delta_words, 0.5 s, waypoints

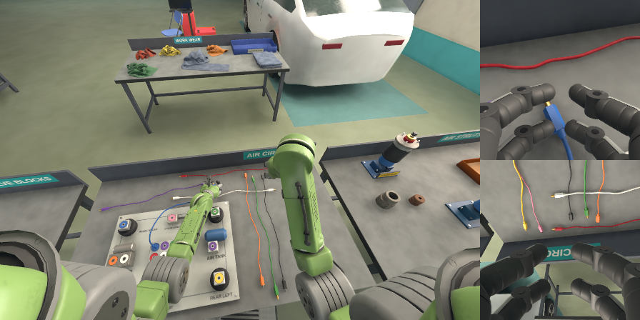R 138 506 355, 9 88 46, -100 8 4, 19, tips 18 -18 147, 18 18 147, -18 17 147, -18 -17 147. L -143 849 506, 7 64 76, 99 1 -10, 11, tips 18 15 145, 18 -12 145, -18 -12 145, -18 13 145. Base. Camera 890, 0 78 63, 100 0 0

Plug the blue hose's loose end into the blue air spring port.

R away 1 open 1t500500500i500500500m500500500r500500500 L up 1 near 5 tipaway 6 ccw 4 tipright 1 open 9t500503501i500494502m500495502r500505502 B500500500
